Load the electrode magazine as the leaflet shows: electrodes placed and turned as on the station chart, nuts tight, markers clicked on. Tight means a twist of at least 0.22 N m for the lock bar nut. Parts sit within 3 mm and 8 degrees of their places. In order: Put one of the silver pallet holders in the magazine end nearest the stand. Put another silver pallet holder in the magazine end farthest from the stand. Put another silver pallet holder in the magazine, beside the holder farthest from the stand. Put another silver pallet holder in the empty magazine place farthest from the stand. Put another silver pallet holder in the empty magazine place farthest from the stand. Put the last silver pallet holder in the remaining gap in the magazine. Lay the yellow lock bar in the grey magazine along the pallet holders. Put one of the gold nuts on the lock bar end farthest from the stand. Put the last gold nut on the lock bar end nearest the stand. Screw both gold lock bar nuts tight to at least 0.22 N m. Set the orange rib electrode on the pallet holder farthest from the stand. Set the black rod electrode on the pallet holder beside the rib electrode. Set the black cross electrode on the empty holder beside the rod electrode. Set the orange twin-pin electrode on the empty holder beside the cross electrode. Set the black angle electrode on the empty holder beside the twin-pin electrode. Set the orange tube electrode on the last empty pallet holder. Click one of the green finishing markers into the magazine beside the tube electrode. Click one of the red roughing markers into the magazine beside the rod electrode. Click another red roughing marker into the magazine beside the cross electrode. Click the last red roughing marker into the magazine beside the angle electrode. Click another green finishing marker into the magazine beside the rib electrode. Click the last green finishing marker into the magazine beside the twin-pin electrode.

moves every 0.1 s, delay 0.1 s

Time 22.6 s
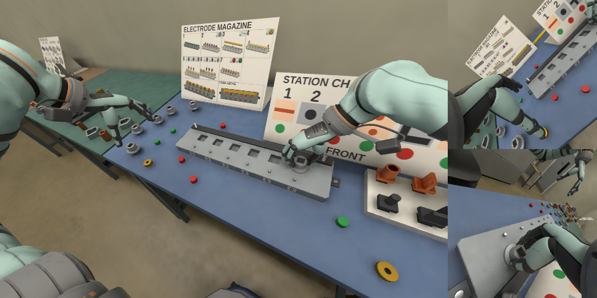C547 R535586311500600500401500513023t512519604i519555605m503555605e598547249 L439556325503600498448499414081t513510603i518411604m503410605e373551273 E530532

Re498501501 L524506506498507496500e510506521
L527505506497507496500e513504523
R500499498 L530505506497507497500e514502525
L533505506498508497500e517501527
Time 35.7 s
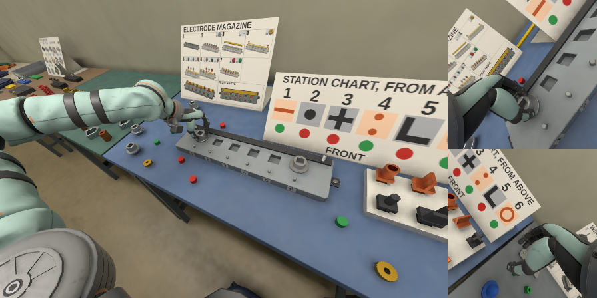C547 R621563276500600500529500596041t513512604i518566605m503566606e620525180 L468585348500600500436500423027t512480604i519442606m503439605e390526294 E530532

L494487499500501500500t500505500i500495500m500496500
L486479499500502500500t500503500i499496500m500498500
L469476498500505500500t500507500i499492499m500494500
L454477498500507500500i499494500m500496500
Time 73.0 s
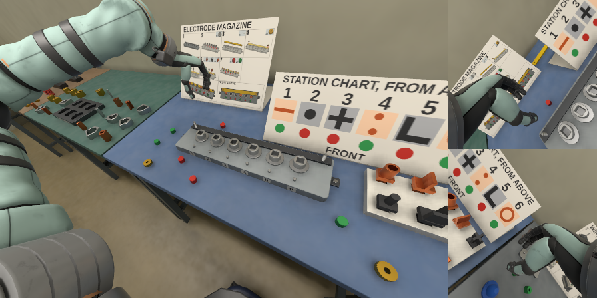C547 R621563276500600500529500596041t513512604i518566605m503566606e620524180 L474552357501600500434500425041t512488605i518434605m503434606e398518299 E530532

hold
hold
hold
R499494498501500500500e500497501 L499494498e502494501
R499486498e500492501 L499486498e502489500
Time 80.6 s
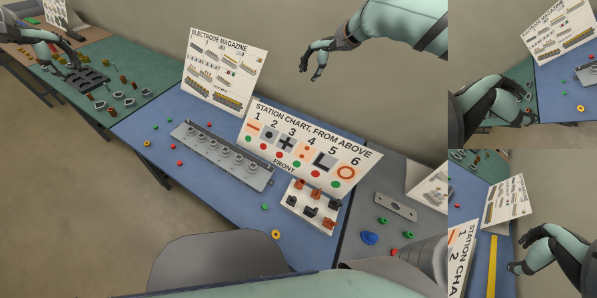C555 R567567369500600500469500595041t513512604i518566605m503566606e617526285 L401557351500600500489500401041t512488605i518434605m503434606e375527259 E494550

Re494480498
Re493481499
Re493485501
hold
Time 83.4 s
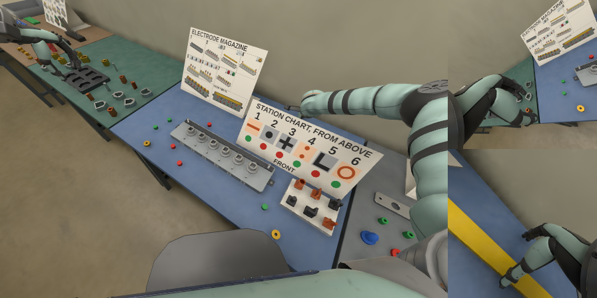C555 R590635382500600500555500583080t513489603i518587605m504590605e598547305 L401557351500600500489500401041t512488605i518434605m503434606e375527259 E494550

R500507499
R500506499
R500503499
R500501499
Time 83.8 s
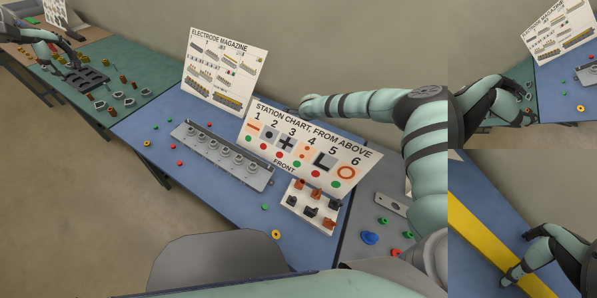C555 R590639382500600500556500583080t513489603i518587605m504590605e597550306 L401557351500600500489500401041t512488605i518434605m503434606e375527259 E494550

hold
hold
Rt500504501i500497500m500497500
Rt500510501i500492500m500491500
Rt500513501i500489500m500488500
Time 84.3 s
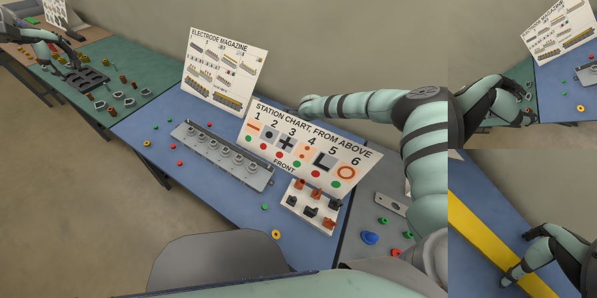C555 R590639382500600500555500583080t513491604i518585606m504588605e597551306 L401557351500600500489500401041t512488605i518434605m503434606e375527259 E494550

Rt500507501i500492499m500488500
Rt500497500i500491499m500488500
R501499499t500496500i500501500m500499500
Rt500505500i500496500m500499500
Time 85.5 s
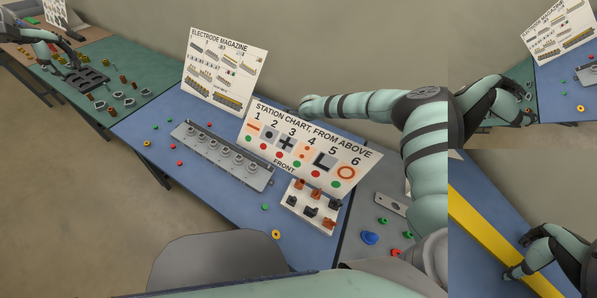C555 R590639382500600500556500583050t513503605i518564605m504568605e597550306 L401557351500600500489500401041t512488605i518434605m503434606e375527259 E494550

Rt500505500i500496500m500498500
Rt501518500i500489498m500495499
Rt500498499i500502500m499500500
Rt500506500i500498500m500498500
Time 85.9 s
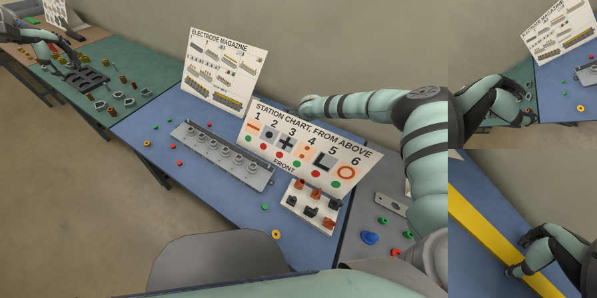C555 R590639382500600500555500583039t513509605i518558604m504564605e597550306 L401557351500600500489500401041t512488605i518434605m503434606e375527259 E494550

Rt501515498i500495499m500496499
Rt501523497i499489498m500494499
Rt500501500i500508501m500504501
Ri500510501m500506501
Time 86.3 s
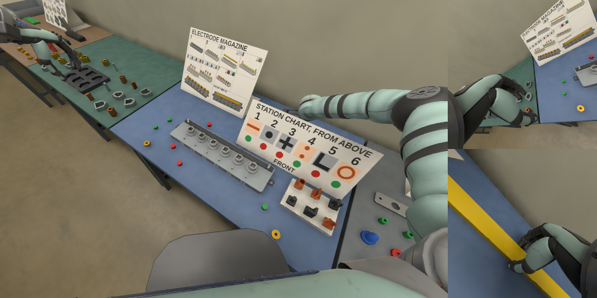C555 R590639382500600500556500583030t513516605i517558605m503560604e597551306 L401557351500600500489500401041t512488605i518434605m503434606e375527259 E494550

Rt500495500i500510501
Ri500504500
Rt500499500i500500499
Ri500498500
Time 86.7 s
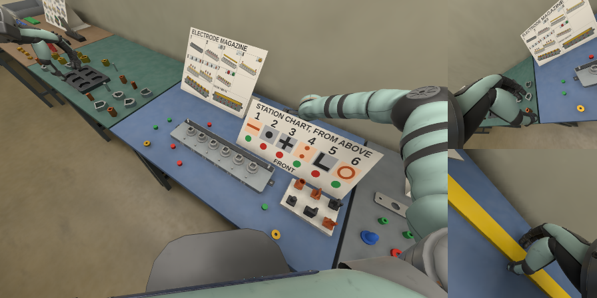C555 R590639382500600500556500583043t513512605i517568605m503567605e597550306 L401557351500600500489500401041t512488605i518434605m503434606e375527259 E494550

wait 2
R500499499t500505500i500495500m500495500
Ri500495500
Rt500505500i500494500
Rt500505500i500494500m500495501
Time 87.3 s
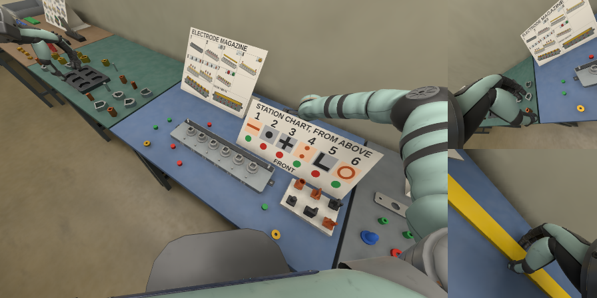C555 R590639382500600500556500583034t513515605i517562606m503562605e597551306 L401557351500600500489500401041t512488605i518434605m503434606e375527259 E494550

R500499499t500500499i500494500m500496501
Ri500499500m500495500
Rt500507499i500496499m500498499
Rt501518497i500490497m500496498
Rt502527493i500484495m500493497
Rt503528491i500483494m500492497
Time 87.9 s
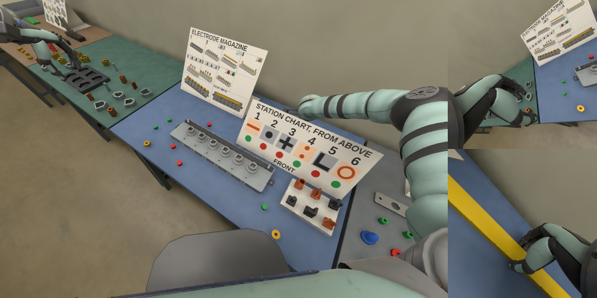C555 R590639382500600500555500583029t513517605i518558605m503559605e597551306 L401557351500600500489500401041t512488605i518434605m503434606e375527259 E494550

Rm500491497
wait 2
R500498499
R500496499
R500494499
R500492499
R501489498
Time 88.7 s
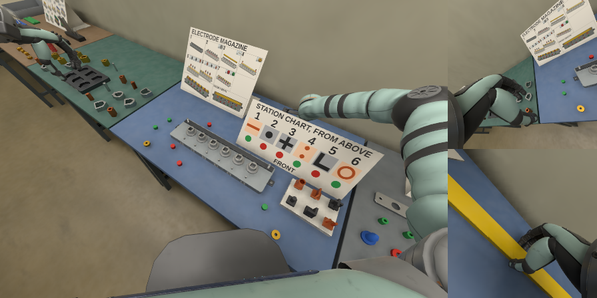C555 R590638382500600500556500583028t513518604i519558605m503559605e597550305 L401557351500600500489500401041t512488605i518434605m503434606e375527258 E494550

R501486498
R501484498
R501484497
R502486497
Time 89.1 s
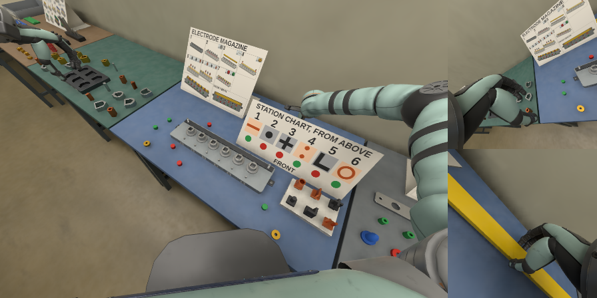C555 R591634382500600500556500583028t513518604i519558605m503559605e599547305 L401557351500600500489500401041t512488605i518434605m503434606e375527258 E494550

R502487498
R501489498
R500492497
hold
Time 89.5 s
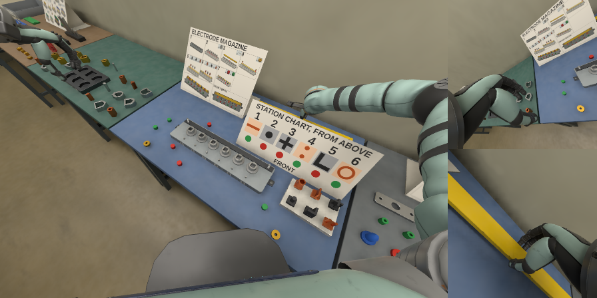C555 R591630381500600500555500583028t513518604i519558605m503559605e601544303 L401557351500600500489500401041t512488605i518434605m503434606e375527258 E494550

R501496499
hold
hold
R501483497
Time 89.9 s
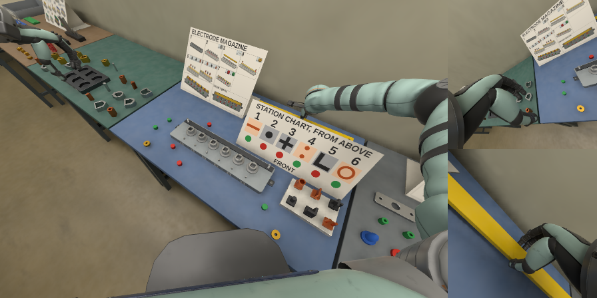C555 R591630381500600500555500583028t513518604i519558605m503559605e601544303 L401557351500600500489500401041t512488605i518434605m503434606e375527258 E494550

R502467496e506481495
R502454495e507472492
R502448493
R498446489
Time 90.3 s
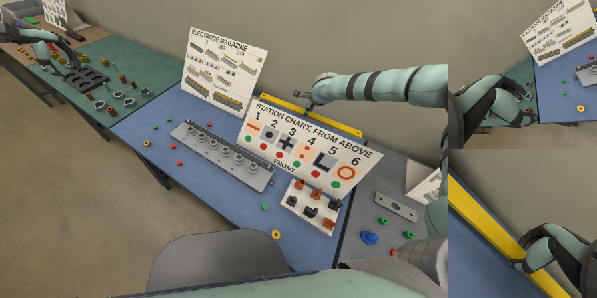C555 R593613380500600500556500583028t513518604i519558605m503559605e605533299 L401557351500600500489500401041t512488605i518434605m503434606e375527258 E494550

R493447486
R486449482
R480454478
R472461475499501500500i498482495m501491497
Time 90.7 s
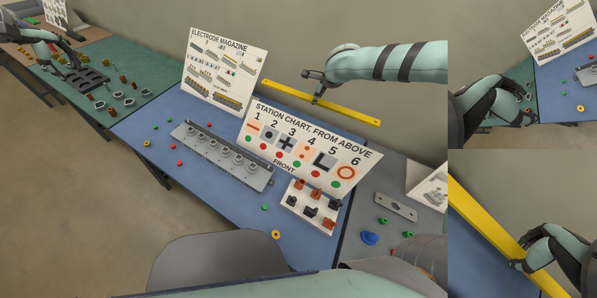C555 R588594374500600501556499583028t513518604i519558605m503559605e609524293 L401557351500600500489500401041t512488605i518434605m503434606e375527258 E494550

R465468473e495481496
R459477473e489481501
R456485473
R453492474499501500500
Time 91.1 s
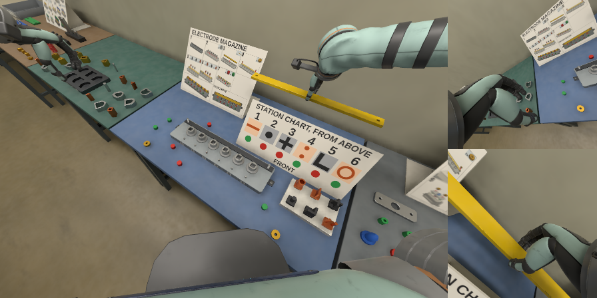C555 R570583362500600500556500583028t513518604i517559606m504559605e607514291 L401557351500600500489500401041t512488605i518434605m503434606e375527259 E494550

R452497476
R452502479
R451506481
R451510484499501500500
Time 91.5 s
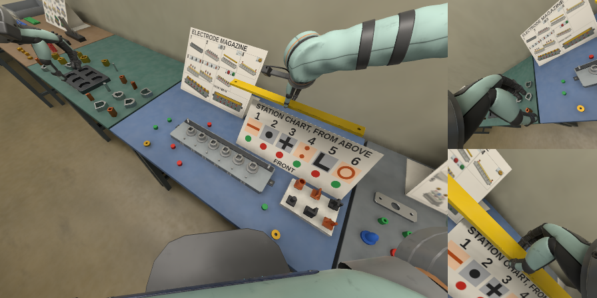C555 R549584353501600500557500582028t513518604i517559606m504559605e595510298 L401557351500600500489500401041t512488605i518434605m503434606e375527259 E494550

R452513487
R453517491500501500500
R454520493
R455523496
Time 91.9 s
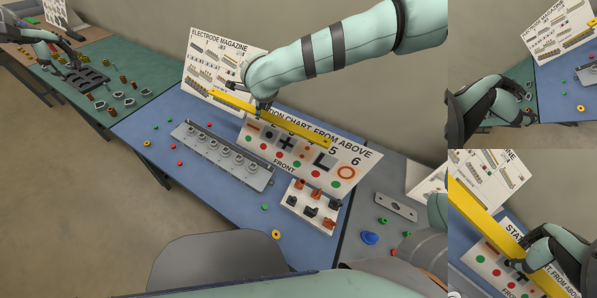C555 R531591349501600499558500581028t513518604i517559606m504559605e580511305 L401557351500600500489500401041t512488605i518434605m503434606e376527259 E494550

R458525499
R461529501
R465534503
R472538504
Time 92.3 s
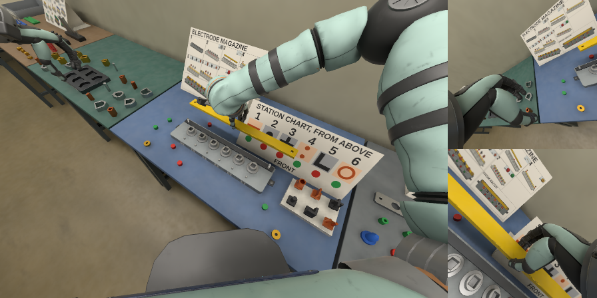C555 R510607350501600499559500581028t513518604i517559606m504559605e556522313 L401557351500600500489500401041t512488605i518434605m503434606e376527259 E494550

R479540504
R488534503
R496526501
R501513500t501526492i500481494
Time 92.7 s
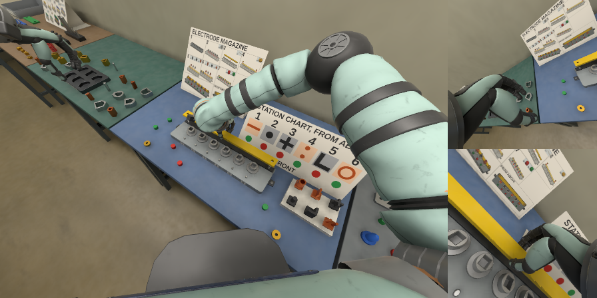C555 R504623351501600499559500581028t513518604i517559606m504559605e548535314 L401557351500600500489500401041t512488605i518434605m503434606e376527258 E494550

hold
hold
R501497499
hold
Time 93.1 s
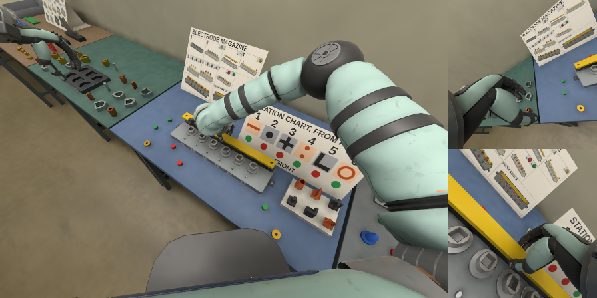C555 R504624351501600499558500581028t512518604i518558606m504559605e548536315 L401557351500600500489500401041t512488605i518434605m503434606e376527259 E494550

R501499500
R502500500
R502500500
R501500499500500499500
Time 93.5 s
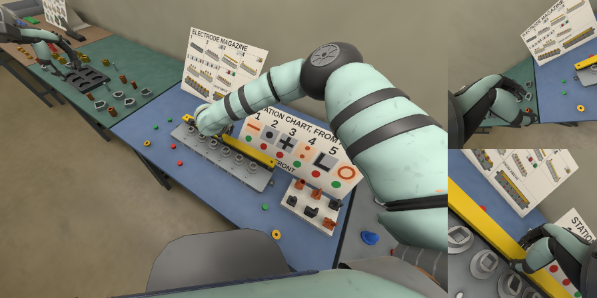C555 R504625352501600499558500581028t512518604i518558606m504559605e548537315 L401557351500600500489500401041t512488605i518434605m503434606e376527259 E494550

R501501499
R501502499
R501503498
R501505498499500500500
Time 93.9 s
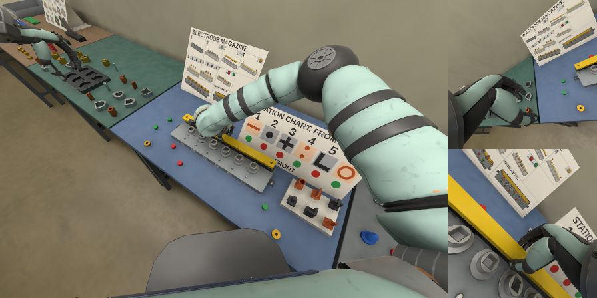C555 R504626352502600500558499581028t512518604i518558606m504559605e547538315 L401557351500600500489500401041t512488605i518434605m503434606e376527259 E494550

R501498500500500500500
R501497499500500500500t504526492
hold
hold
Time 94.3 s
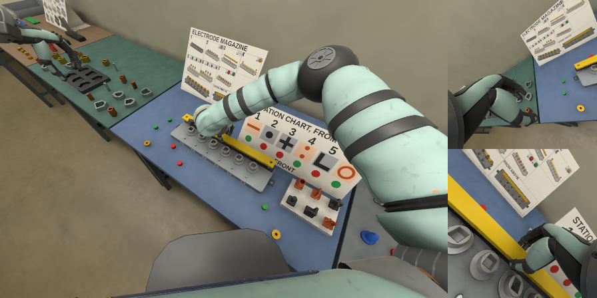C555 R504626352502600499558499581028t512518604i518558606m504559605e547538315 L401557351500600500489500401041t512488605i518434605m503434606e376527259 E494550

hold
hold
hold
R501496499499500500500
R501494499499500499500
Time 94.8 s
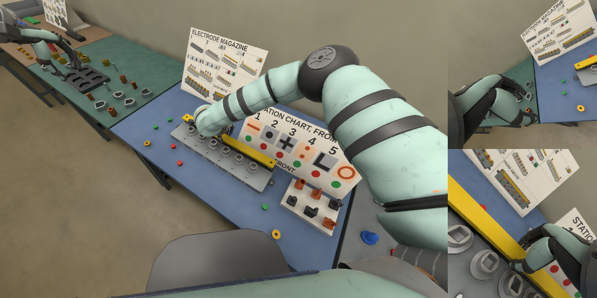C555 R504626352502600499558500581028t513518604i518558606m504559605e547538315 L401557351500600500489500401041t512488605i518434605m503434606e376527259 E494550

R501494499499501499500
R500494498
R500495498500501500500
hold
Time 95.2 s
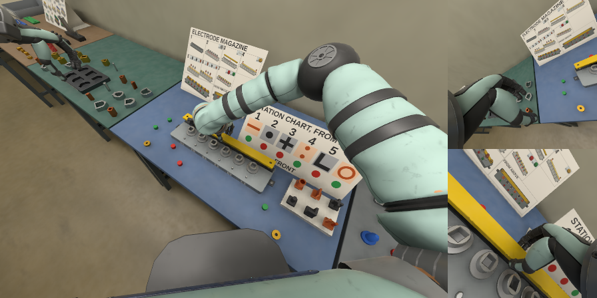C555 R503625351503600497559500580028t513518604i518558606m504559605e546537315 L401557351500600500489500401041t512488605i518434605m503434606e376527258 E494550

hold
hold
hold
R502497499
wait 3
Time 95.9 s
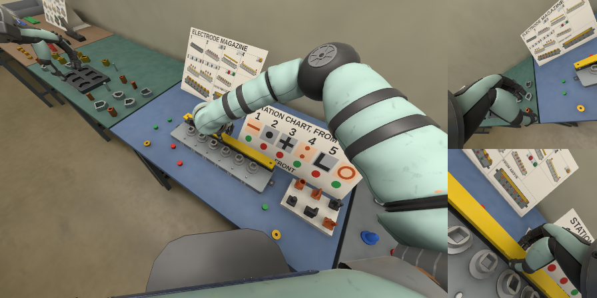C555 R504624352503600498560500580028t513518604i518558606m504559605e547537315 L401557351500600500489500401041t512488605i518434605m503434606e376527259 E494550

hold
R501497499500499500500
hold
R502498498500499500500
hold
R501497499
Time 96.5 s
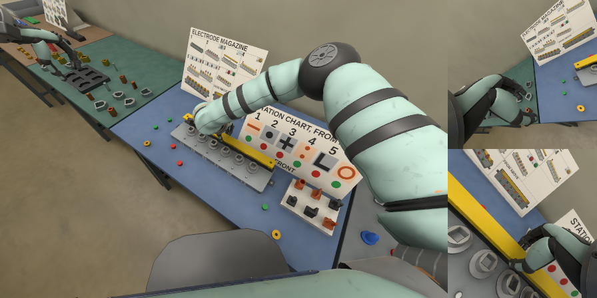C555 R504624351503600498558500581028t513518605i518558606m504559605e547537315 L401557351500600500489500401041t512488605i518434605m503434606e376527258 E494550

hold
R501497499
hold
R501498499
R501499499
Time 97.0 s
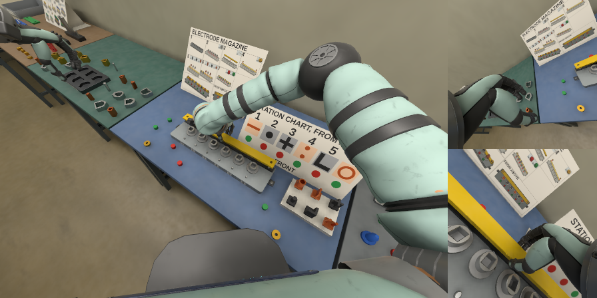C555 R504624352503600498558500581028t513518605i518558606m504559605e547537315 L401557351500600500489500401041t512488605i518434605m503434606e376527259 E494550

hold
R501499499
R501499499500499500500
hold
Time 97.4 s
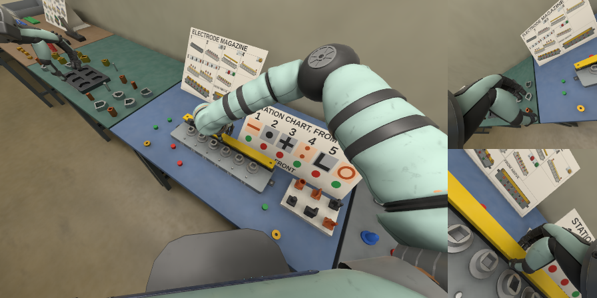C555 R504625352503600497558500581028t513518605i518558606m504559605e547538315 L401557351500600500489500401041t512488605i518434605m503434606e376527259 E494550

hold
hold
R501498498
hold
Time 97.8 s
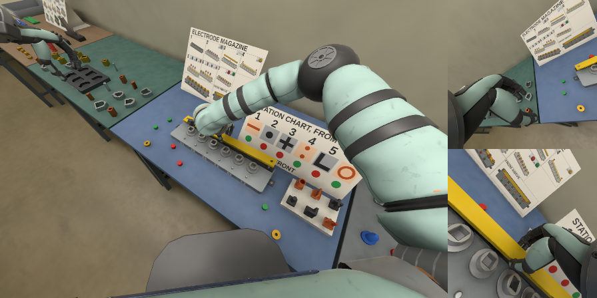C555 R504625352503600497558500582028t513518605i518558606m504559605e547538315 L401557351500600500489500401041t512488605i518434605m503434606e376527259 E494550

R501498498
R502498498
R502499499
R501499499
R501499498
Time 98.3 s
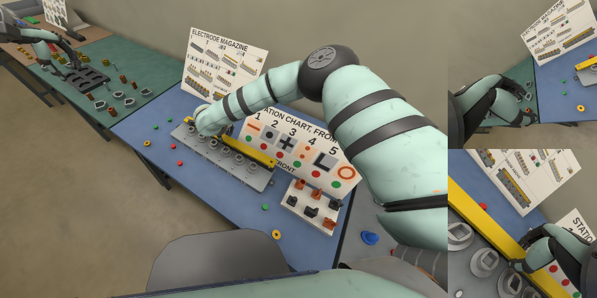C555 R504626351503600497558500582028t514517605i518558606m504559605e547538315 L401557351500600500489500401041t512488605i518434605m503434606e376527258 E494550

R501499499
R501499499
R501499499
R501500499
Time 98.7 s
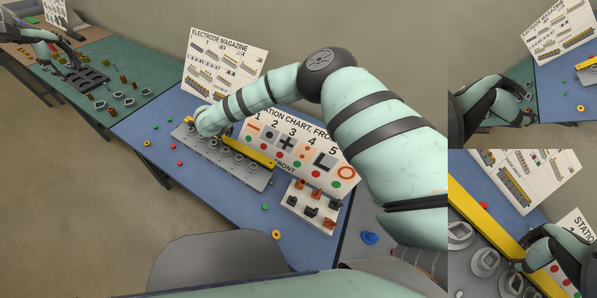C555 R504627351503600497558500582028t514517605i518558606m504559605e547539315 L401557351500600500489500401041t512488605i518434605m503434606e376527258 E494550

R501501499
R501501499501501501500
R501501499
R502501498
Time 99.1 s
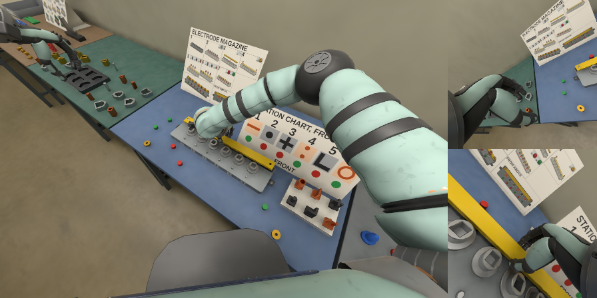C555 R504629351503600498558500581028t514517605i518558606m504559605e546540315 L401557351500600500489500401041t512488605i518434605m503434606e376527259 E494550

R502502498
R501497499
Rt501526492i499482493
hold
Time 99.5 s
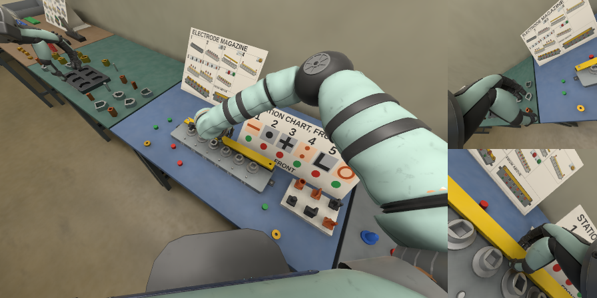C555 R504629352503600498558500581028t514517605i518558606m504559605e546540315 L401557351500600500489500401041t512488605i518434605m503434606e376527259 E494550

hold
hold
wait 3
R502498499
R502498499501499501500
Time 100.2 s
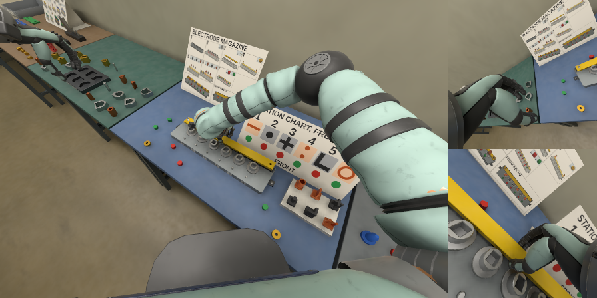C555 R504629351503600498558500581028t513517604i517558605m504559605e546540315 L401557351500600500489500401041t512488605i518434605m503434606e376527258 E494550

hold
hold
R502497499
hold
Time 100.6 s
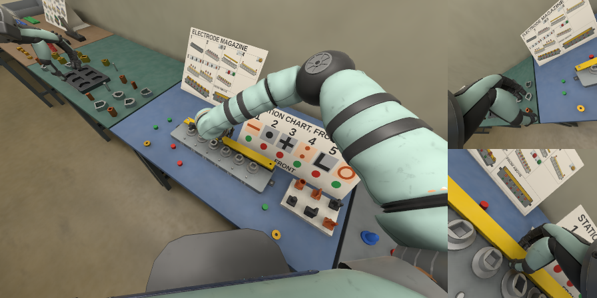C555 R504629352502600499557500582028t513517604i517558605m504559605e547540315 L401557351500600500489500401041t512488605i518434605m503434606e376527258 E494550

R501498499
hold
R502498499
hold
R501499499
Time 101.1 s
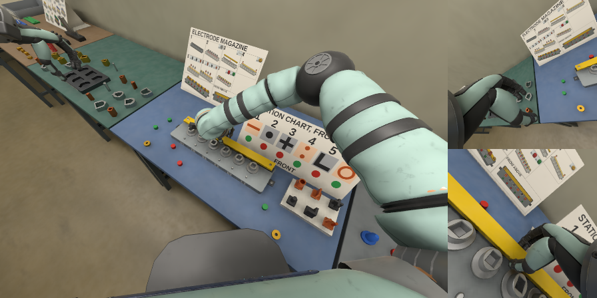C555 R504629352502600499557500582028t513517605i517558605m504558605e547540315 L401557351500600500489500401041t512488605i518434605m503434606e376527259 E494550

R501500499500500501500
R501500499
R501500498501500501500
R501500498
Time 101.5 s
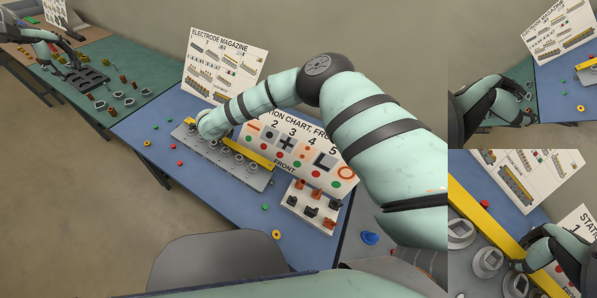C555 R504630352501600499558500582028t513517605i517558605m504558605e547541315 L401557351500600500489500401041t512488605i518434605m503434606e376527259 E494550

R501500498
R501500499
R501500499
R501499499
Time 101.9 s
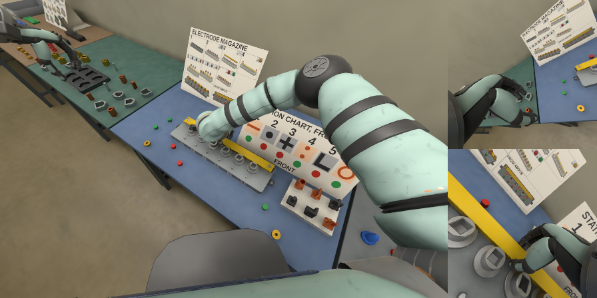C555 R504632352501600499557500582028t513517605i517558605m504558605e547542315 L401557351500600500489500401041t512488605i518434605m503434606e376527258 E494550

hold
hold
R501499499t501519495i500487496m500494498
R501498499t500506499i500496499m500498499
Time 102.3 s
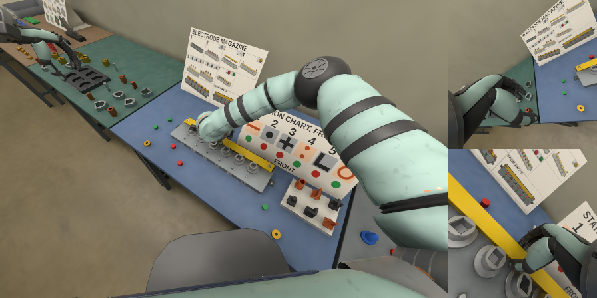C555 R504632352501600500558500582029t513517605i517558605m504559605e547542315 L401557351500600500489500401041t512488605i518434605m503434606e376527259 E494550

Rt500499500i500501500m500501500
Rt500499500i500501500m500501500
R501497499t500498500i500502500m500502500
R502495499t500498500i500502500m500502500
R505486499501499501500t500495500i500506500m500506500
R510475501500496501500i500506500m500506500
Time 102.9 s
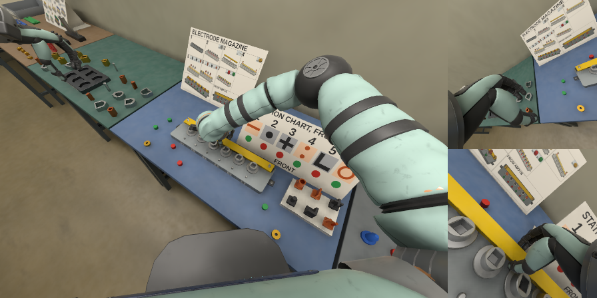C555 R504631352501600500557500582034t513514605i517561605m504561605e547542315 L401557351500600500489500401041t512488605i518434605m503434606e376527259 E494550

R520464504500492500500t500498500
R529455506500489500500
R535453507500487500500
R538454508500485500500
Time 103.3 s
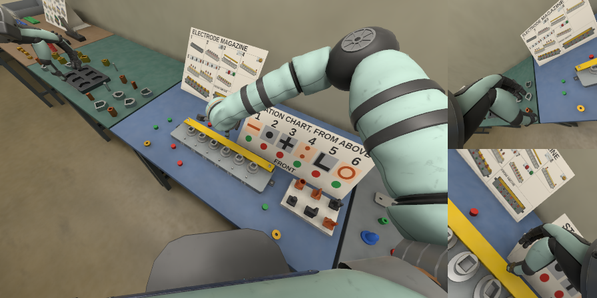C555 R514614354500600500546500589043t513511605i517567605m504567605e566527314 L401557351500600500489500401041t512488605i518434605m503434606e376527259 E494550

R539455508499484499500i501500500
R540455509499484499500
R540456509500484500500
R541457509500484500500
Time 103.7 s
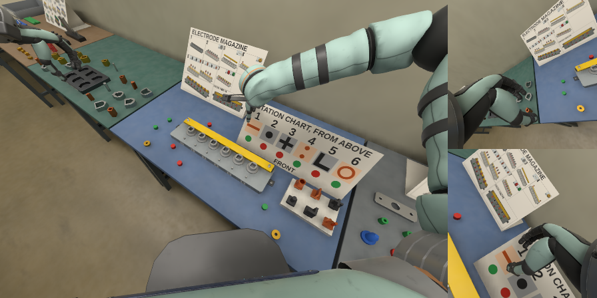C555 R530595358500600500523500597043t512511605i518567605m504567605e589518304 L401557351500600500489500401041t512488605i518434605m503434606e376527259 E494550

R542457509500484500500
R542457509500483500500
R542458509500483499500
R541460509500483499500
